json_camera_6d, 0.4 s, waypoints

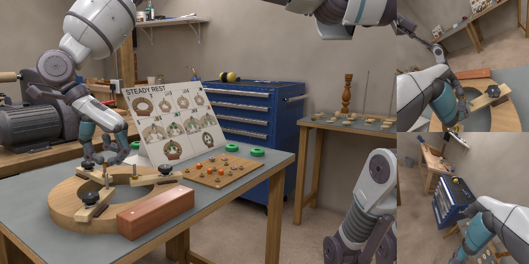R 531 -561 1422, 0 97 24, -5 -24 97, 119, tips 21 -14 152, 30 130 154, 6 130 155. L -220 79 753, 0 97 25, -99 -3 11, 2, tips 24 -41 134, 27 -71 135, 9 -55 81. Base. Camera 373, 0 -97 -24
{"right": {"position": [0.531, -0.561, 1.422], "rotation": [-0.999, 0.015, -0.050, -0.052, -0.244, 0.968], "gripper": 0.119, "thumb": [0.021, -0.014, 0.152], "index": [0.030, 0.130, 0.154], "middle": [0.006, 0.130, 0.155]}, "left": {"position": [-0.220, 0.079, 0.753], "rotation": [-0.113, 0.248, -0.962, -0.994, -0.026, 0.110], "gripper": 0.002, "thumb": [0.024, -0.041, 0.134], "index": [0.027, -0.071, 0.135], "middle": [0.009, -0.055, 0.081]}, "base": [0.000, 0.000, 0.000]}

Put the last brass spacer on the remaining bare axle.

{"right": {"position": [0.532, -0.561, 1.422], "rotation": [-0.999, 0.016, -0.050, -0.052, -0.243, 0.969], "gripper": 0.119, "thumb": [0.021, -0.014, 0.152], "index": [0.030, 0.130, 0.154], "middle": [0.006, 0.130, 0.155]}, "left": {"position": [-0.222, 0.086, 0.754], "rotation": [-0.115, 0.246, -0.962, -0.993, -0.034, 0.110], "gripper": 0.000, "thumb": [0.024, -0.045, 0.132], "index": [0.028, -0.067, 0.133], "middle": [0.009, -0.055, 0.081]}, "base": [0.000, 0.000, 0.000]}
